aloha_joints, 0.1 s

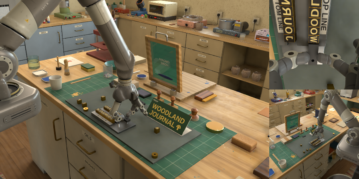R joints 8 43 -16 114 22 29 -40, 522 -170 46, 4 1 -100, 97 -22 3, 13, tips 0 -21 158, 30 95 177, 0 15 160, -30 102 174. Torso joints 878. Base. Camera -332 -832 693, 74 53 -42, 59 -81 2
[0.133, 0.750, -0.271, 1.993, 0.376, 0.503, -0.696, 0.09, 0.000, -0.021, 0.158, 0.030, 0.095, 0.177, 0.000, 0.015, 0.160, -0.030, 0.102, 0.174, 0.878, 0.000, 0.000, 0.000]

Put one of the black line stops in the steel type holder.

[0.139, 0.765, -0.261, 1.990, 0.387, 0.487, -0.696, 0.00, 0.000, -0.016, 0.156, 0.030, 0.094, 0.177, 0.000, 0.008, 0.157, -0.030, 0.109, 0.169, 0.878, 0.000, 0.000, 0.000]
